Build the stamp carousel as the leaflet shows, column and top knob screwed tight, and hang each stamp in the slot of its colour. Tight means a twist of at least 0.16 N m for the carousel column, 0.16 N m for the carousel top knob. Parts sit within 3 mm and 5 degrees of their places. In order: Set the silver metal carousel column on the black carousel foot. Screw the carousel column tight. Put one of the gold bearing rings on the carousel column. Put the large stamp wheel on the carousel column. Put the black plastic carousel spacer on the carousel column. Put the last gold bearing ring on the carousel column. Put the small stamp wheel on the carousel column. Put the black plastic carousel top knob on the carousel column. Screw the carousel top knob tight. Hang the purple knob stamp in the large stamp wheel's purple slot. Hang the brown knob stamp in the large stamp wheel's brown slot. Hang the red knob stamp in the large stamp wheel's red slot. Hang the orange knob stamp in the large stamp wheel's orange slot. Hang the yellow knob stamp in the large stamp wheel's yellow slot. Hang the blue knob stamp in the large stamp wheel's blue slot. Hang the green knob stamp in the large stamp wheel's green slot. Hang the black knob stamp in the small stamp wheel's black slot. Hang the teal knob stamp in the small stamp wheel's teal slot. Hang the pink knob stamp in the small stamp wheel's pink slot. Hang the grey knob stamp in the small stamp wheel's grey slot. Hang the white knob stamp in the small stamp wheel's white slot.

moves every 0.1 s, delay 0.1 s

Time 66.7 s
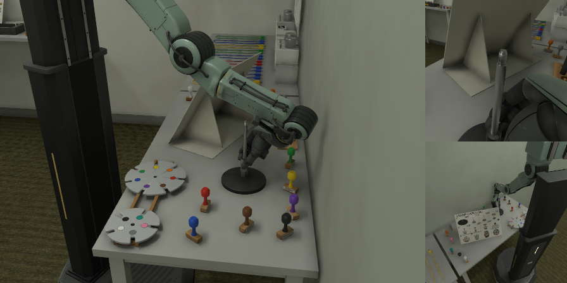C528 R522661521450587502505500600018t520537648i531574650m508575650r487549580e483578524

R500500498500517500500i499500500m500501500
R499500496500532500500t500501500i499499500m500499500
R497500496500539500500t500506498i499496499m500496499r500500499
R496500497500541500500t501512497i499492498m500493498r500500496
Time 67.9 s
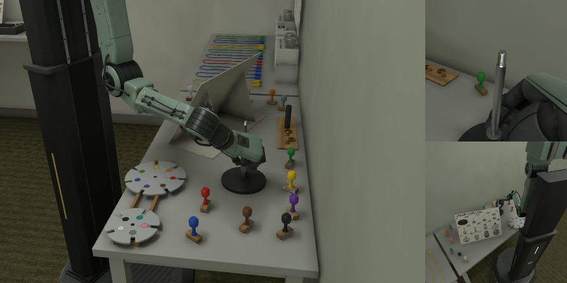C528 R521661521502587550600501494013t519540648i531572650m508573649r487550571e430604546

R496501502500535500500
R498501502500525500500
R499501502500512499500r500501498
hold
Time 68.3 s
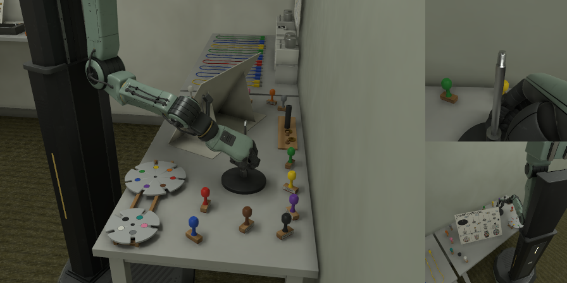C528 R520661521523587544588501452013t518540648i531572650m508573650r486551569e414604561

hold
Rt503511497i499494498m500495498
Rt501503499i500498499m500499499
Rt500499500i500501500m500501500r500500501
hold
Rt500499500i500501500m500501500
R500500500t500499500i500501500m500501500
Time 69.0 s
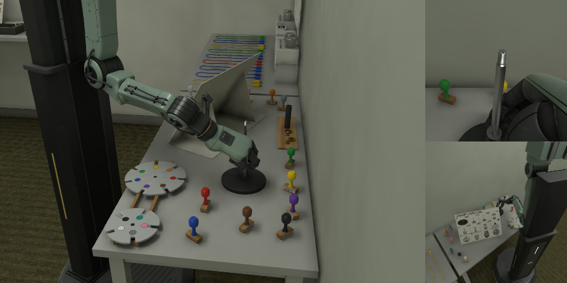C528 R520661521524586544587500451017t518538648i531573650m508575650r486551568e412603562

Rt500497500i500504500m500503500
R500500500t501495500i500506500m500506500r500498504
Rr500499506
Rm500502500r500499506
R500500500500497500500r500499506
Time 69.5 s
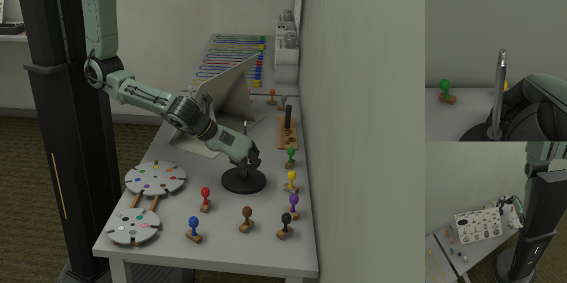C528 R520661521524586544587500451025t519534648i531578650m508579650r487550570e412603562

R502500499500484500500r500499505
R503500498499472500500r500499504
R505500497500465500500
R505499497500460501500
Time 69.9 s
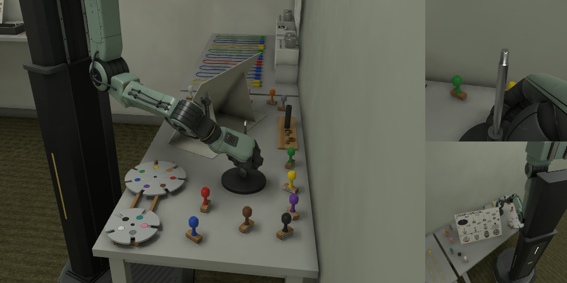C528 R520661522514587548596500472028t519533648i531580650m508580650r487549578e419604556

R505498498500457500500r500500501
R504498499501457500500
R504498500501458501500
R505498501500458501500
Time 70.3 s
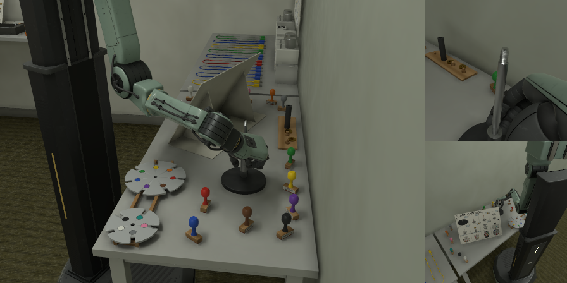C528 R521662521484587547594500533028t519533648i531580650m508580649r487549580e440601537

R505499502500459500500
R504499502500460500500
R503498503500461500500
R503498504500461500500
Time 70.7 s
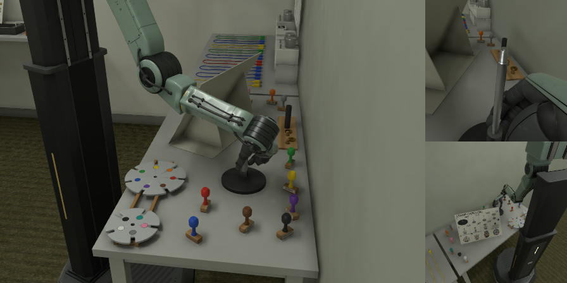C528 R521662521459587529558500582028t519533648i531580650m508580650r487549580e463591525

R503499504500460500500
R502498503500470500500
R502498501500486500500
R500499500
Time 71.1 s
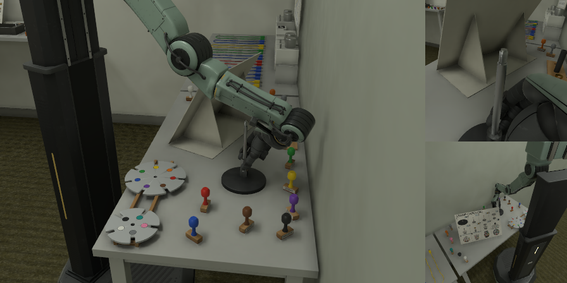C528 R521661521450587506511499599028t519533648i531580650m508580650r487549580e483578523

hold
Ri500499499
Rt500503500i500495499m500497500
R501501500499501500500t500504500i500495500m500493500
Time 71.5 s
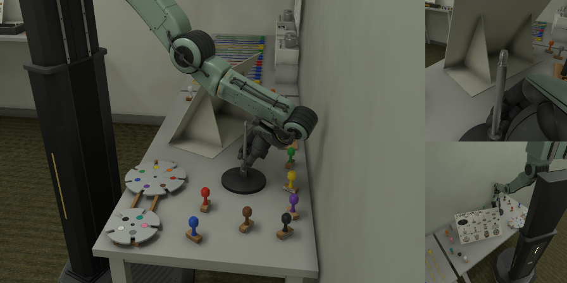C528 R521661521450587503504499600028t519533648i531579650m508580650r487549580e484577523

Rm500496500
Rt500503500i500496500m500496500
Rt500503500i500495500m501500500
Rt500503500i500496500
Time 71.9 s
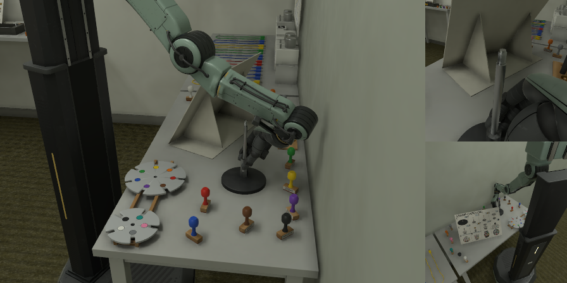C528 R522661521450587502505500600019t519537648i531574650m508575650r487549580e484578523

R499500499500510500500t500504500i499500500
R499500497500527500500t500502499i499497499m499498499
R497500496500537500500t501508497i499494498m499495498r500500497
R496500496500540500500t502514496i499490497m499492497r500500496
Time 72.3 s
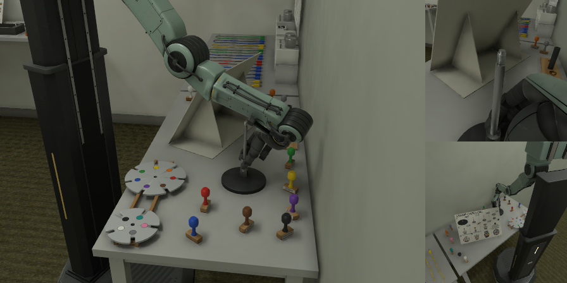C528 R522661521451587511524501597016t519538649i531574650m509575650r487549580e477582523

R496500497500541500500t502514496i498490497
R496500498500541500500r500500497
R496500498500541499500t503513496r500500497
R496501499500542499500r500500497
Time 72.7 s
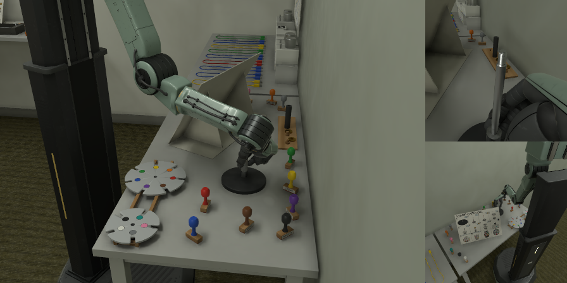C528 R521661521466587537575501566013t518540648i531572650m508574649r487549576e454595528

R495501500500542500500r500501497
R495501500500542500500r500501497
R496501501500543499500
R496501502500540499500r500501497
